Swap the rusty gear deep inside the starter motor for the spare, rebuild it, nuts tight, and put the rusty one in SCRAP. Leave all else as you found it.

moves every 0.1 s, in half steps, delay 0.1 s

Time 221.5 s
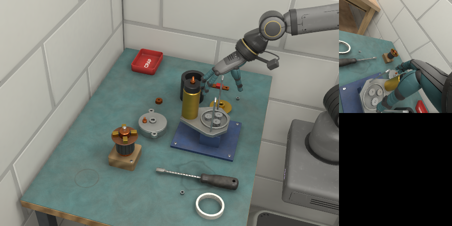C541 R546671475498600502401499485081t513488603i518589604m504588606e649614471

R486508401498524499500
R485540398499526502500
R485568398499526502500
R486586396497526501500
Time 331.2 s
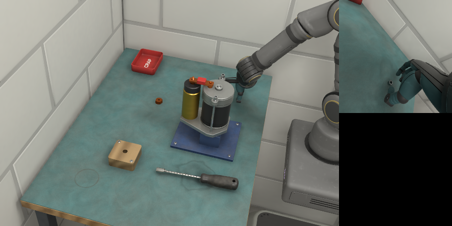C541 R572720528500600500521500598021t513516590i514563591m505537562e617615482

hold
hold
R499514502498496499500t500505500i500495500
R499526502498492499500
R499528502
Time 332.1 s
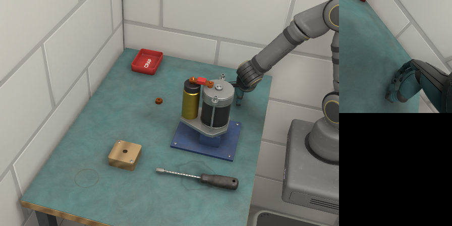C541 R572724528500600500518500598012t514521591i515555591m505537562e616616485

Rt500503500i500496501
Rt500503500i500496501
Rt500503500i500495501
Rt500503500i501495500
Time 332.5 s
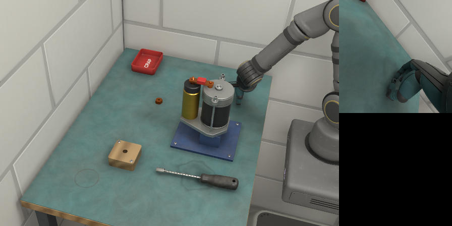C541 R572724528500600500517500598007t515525591i515551592m505537562e616616485

Rt500503500i501495500
Rt500503500i501495500
Rt500499499i500499499
Rt500502498i500498498
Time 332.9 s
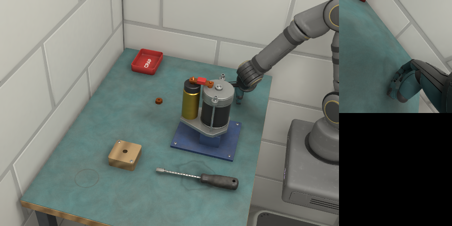C541 R572724528500600500517500598002t515527591i516546592m505537562e616616485

Rt501505497i501496497m500500497
hold
Rt501506498i501494498
Rm500500497
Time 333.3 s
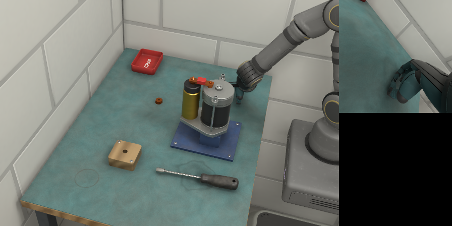C541 R572724528500600500517500598002t515527590i516546591m505537559e616616485

hold
Rm500500497
Ri501494497
Rm500500498
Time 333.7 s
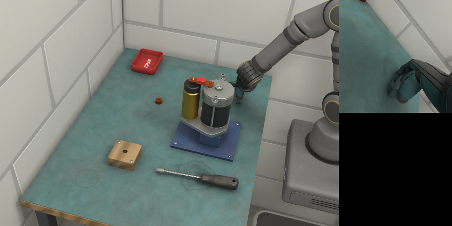C541 R572724528500600500517500598002t515527590i516546592m505537557e616616485

R500488500
R500462500m500500498
R498428499
R494396498
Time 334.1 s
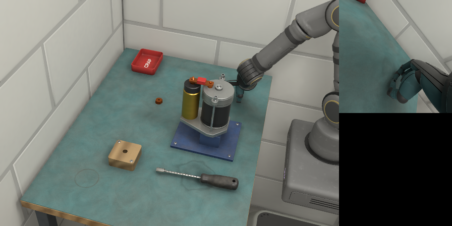C541 R572721528500600500517500598001t515527590i517545592m505537555e617615484

R485378488m500501498
R468374473500500500500
R452378456
R439384445500500500500
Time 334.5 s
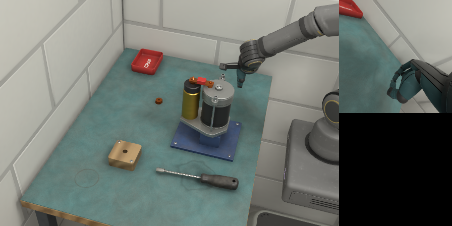C541 R569703526500600500518500598002t515527590i517545592m505538553e624612471

R435386439
R432388438501502498500
R432390438501502498500
R430394437
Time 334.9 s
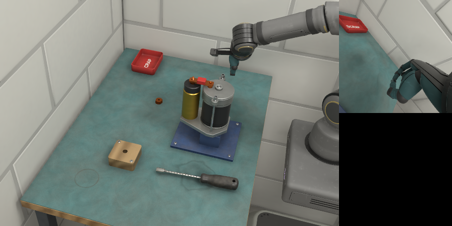C541 R559685517500600501518499598002t515527590i517545592m505538552e627611466

R427406434
R421428427503502499500
R413448420
R403462412
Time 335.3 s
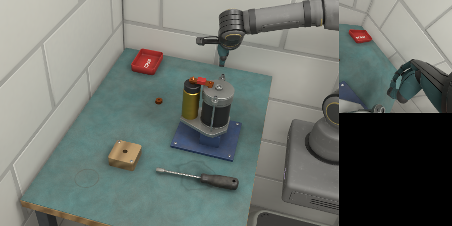C541 R548671506501600502519498598002t515527590i517545592m505538552e623612469

R403474412
R408484416503502499500
R425498431
R446518450e433534518
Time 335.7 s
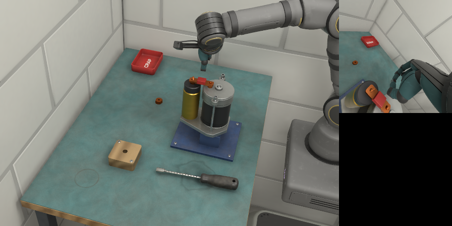C541 R533667493502600503520497598002t515527590i517545592m505538552e609616477

R468526471
hold
hold
hold
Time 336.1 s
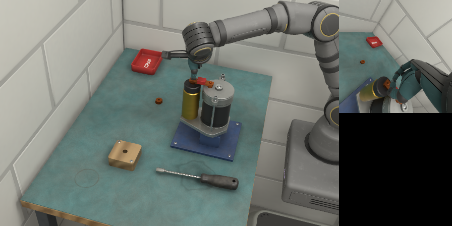C541 R528670488502600503520496598002t515527590i517545592m505538552e601620479

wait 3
R499502502501500498500
R499506502
R499510502
R502512501501500498500
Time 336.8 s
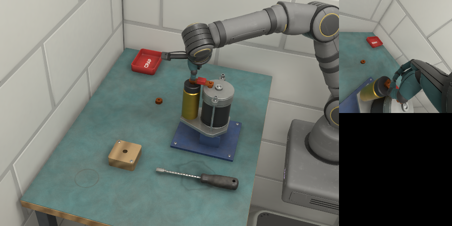C541 R528670488502600503520496598002t515527590i517545592m505538552e600621479

R502512501
R500510500
R499508502
R499504502
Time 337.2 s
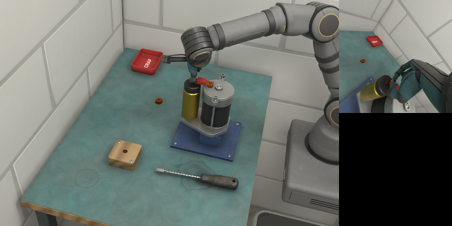C541 R528672488503600504520496598002t515527590i517545592m505538552e600621479

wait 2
Rt501503499i500497498
R499500502t500500501i500499500
Rt500499500i500501500
Rt500498500i500502500
Rt500498499i500503500
Rt500497500i500503500
Rt499494500i499509500m500499504
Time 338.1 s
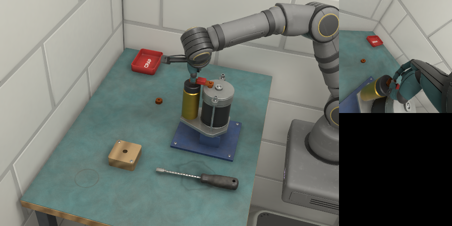C541 R528673488503600504520496598005t515525590i516547592m505538552e600621479

Rt499497500m500499505
Rt499500500i499506500
Rt500502500i499502500m500500505
Rm500500505
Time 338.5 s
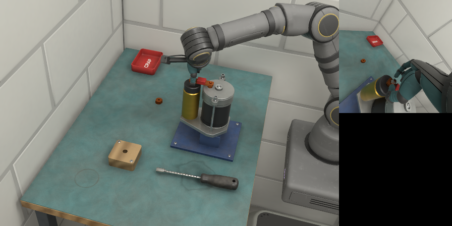C541 R528673488503600504520496598013t514521590i516556592m505537557e600621479

Ri499500500
Rm500500503
hold
R500492500
R499478502
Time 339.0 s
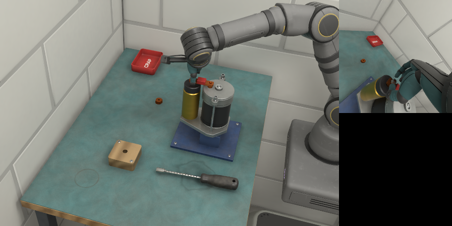C541 R528673488503600504520496598011t514523590i514556592m505537562e600621479

R499464502
R499456502
R502462501
hold
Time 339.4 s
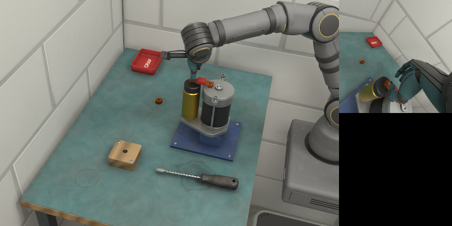C541 R528669488503600504520496598011t514523590i514556592m505537562e600621478

R501488503
hold
R499498502
hold
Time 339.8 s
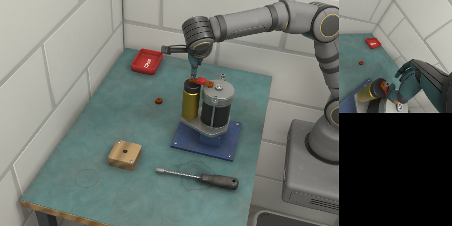C541 R528665488503600504520496598011t514523590i514556592m505537562e600620478

hold
Rt500500501i499501501
Rt501495507i499508508
Rt500483513i498520513
Rt500473513i499527511
Rt499473507i500523505
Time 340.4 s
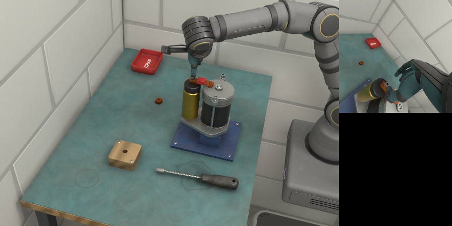C541 R528665488503600504520496598027t515514600i512570603m505537562e600621478

Rt499482501i501514499
Rt499491498
Rt499496499
hold
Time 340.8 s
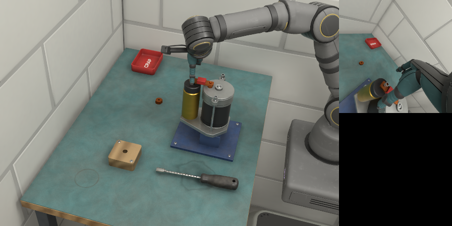C541 R528665488503600504520496598058t514491604i513587605m505537562e600621478

hold
R495496490497506503500t500502501i500497501
R489494479496512505500t500508501i500491500
R487498472493514506500t500512501i500488500
R486508474494514504500t500512501i500490500
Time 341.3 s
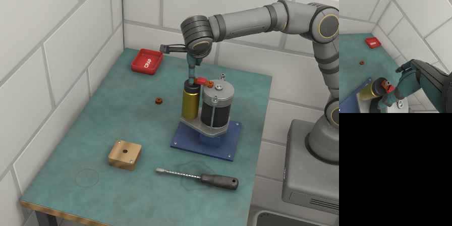C541 R527665486502600502523497597052t513494604i513580606m505537562e599621478

R492510482t500512500i500496500
Rt500504500i500496500
Rt500504500
Rt500504500i500495500
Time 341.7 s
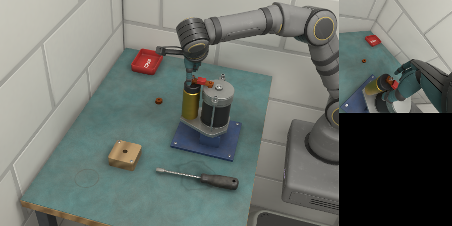C541 R526666483500600500528500596037t513505605i513572605m505537562e596623477

Rt501522497i501479497m500500498
Rt500501500i499500500m500499500
hold
R499508502i499511501m500500501
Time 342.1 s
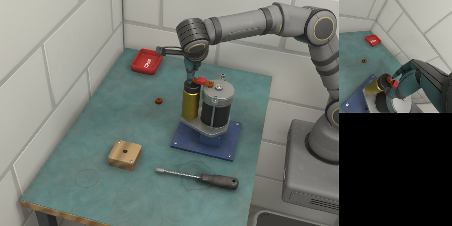C541 R526666483500600500528500596021t513516604i513563605m505537562e596623477

R500514500
R500516496
R497512490
R501506481
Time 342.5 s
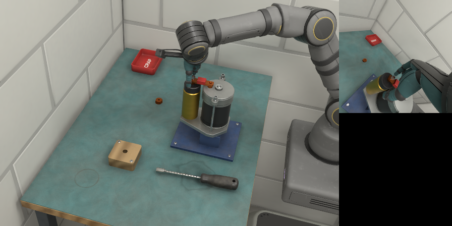C541 R525668482500600500528500596033t513508605i512570605m505537562e596623477

R503502475
R504500472
R504500474i500495500
R500500478i501492500
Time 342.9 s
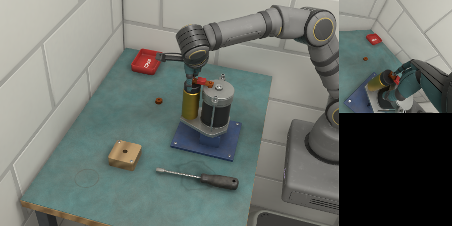C541 R526669479500600500528499596037t513508605i512578605m505537562e596623477

R494500487i501489501
R489502500i502489501
R488502515i501495500
R489500524i501500500
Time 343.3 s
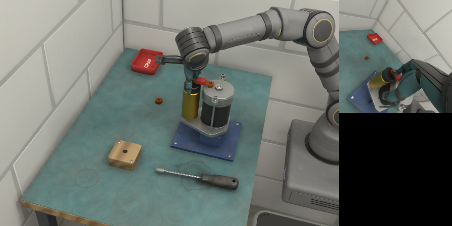C541 R525669477500600500528500596032t513507605i513567606m505537562e595623476

R490498526i500503500
R491500529i500506500
R496500528i499509500
R499500525i499513500
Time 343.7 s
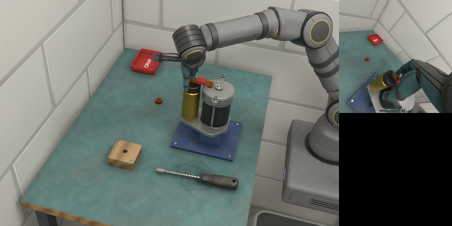C541 R523669480500600500528500596029t513508605i513561605m505537562e594624476

R506500517i499516500
R511500504i499514500
R512498490i500503500
R511498481i500496501
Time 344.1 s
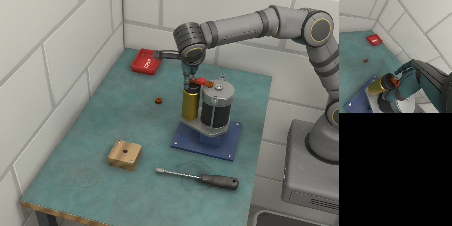C541 R524669482500600500528500596036t513508605i513576605m505537562e595624477

R511498476i500494500e504498500
R509500476
R505500476i500493500
R499500480i501491501
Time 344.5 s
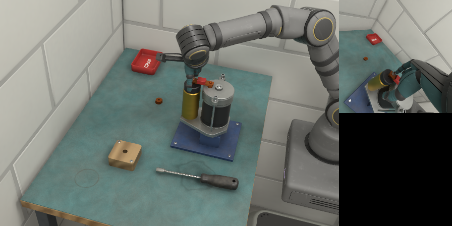C541 R526669479500600500528500596037t513507605i512577605m505537562e595623477

R493502489i501489501
R489502500i502490500
R487502512i501495500
R488500521i500501500
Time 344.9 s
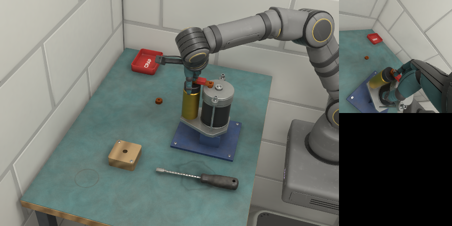C541 R525669477500600500528500596032t513507605i513567605m505537562e595624476

R490498526i500504500
R491500529i500506500
R495500530i500509500
R499500525i500512501
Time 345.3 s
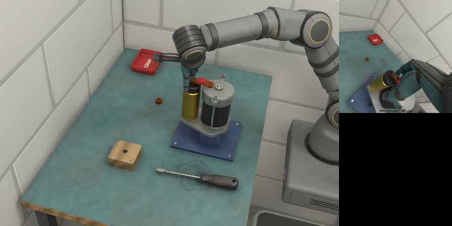C541 R523669480500600500528500596029t513508605i513561605m505537562e594624477

R506500517i499515501
R510500502i499511500
R511500489i500501500
R511500481i500496500
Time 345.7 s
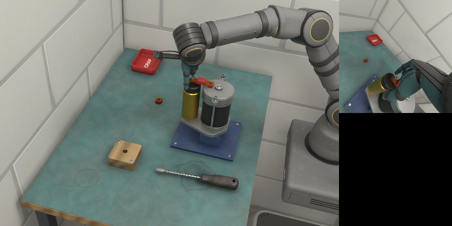C541 R524669482500600500528500596036t513508605i513576606m505537562e594624478

R511498476
R509498476i500496500
R507500475i499493500
R501500481i499490500
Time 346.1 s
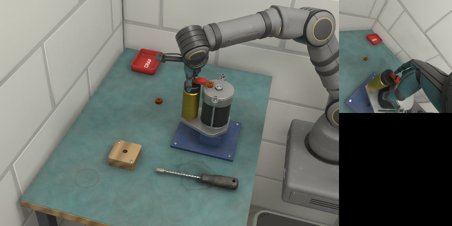C541 R526669479500600500528500596038t513507605i513579605m505537562e595623477

R494500487i500488500
R489500500i502488500
R489500513i501495500
R490500522i501501500
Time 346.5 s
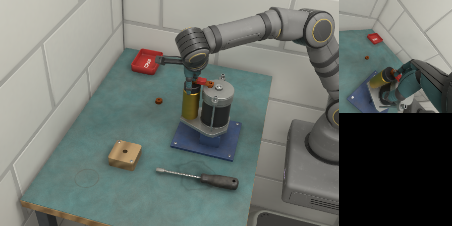C541 R525669477500600500528500596032t513507605i513567605m505537562e595624476

R490498526i500504500
R491500529i500506501
R494500528i500509501
R500500523i500512501
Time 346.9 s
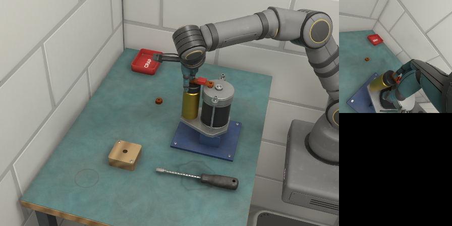C541 R523669480500600500528500596028t513508605i513561605m505537562e594624477

R504500517i499516500
R511500504i499513499
R512500490i499503500
R511500481i500497500
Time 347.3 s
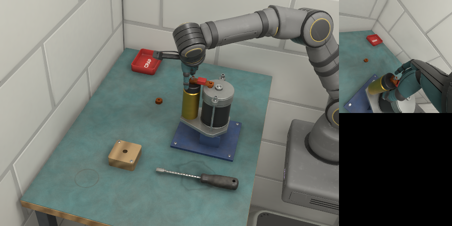C541 R524669482500600500528500596036t513508605i513576605m505537562e594624477

R511498476i500495500
R509498476i500495500
R505498476i500493500
R499500480i501491501
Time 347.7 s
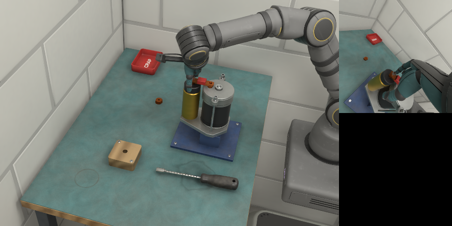C541 R526669479500600500529500596037t513507605i512578605m505537562e596623476

R494500487i501489501
R489502500i502489501
R487502512i501495500
R488500521i500501500
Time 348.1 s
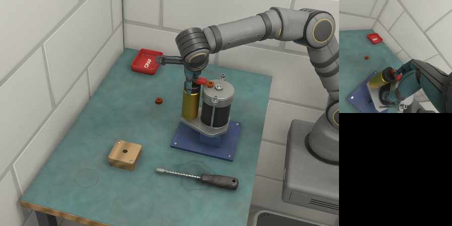C541 R525669477500600500528500596032t513507605i513567606m505537562e595623476

R488500525i500504500
R491500529i500506500
R495500530i500509500
R501500526i500512500
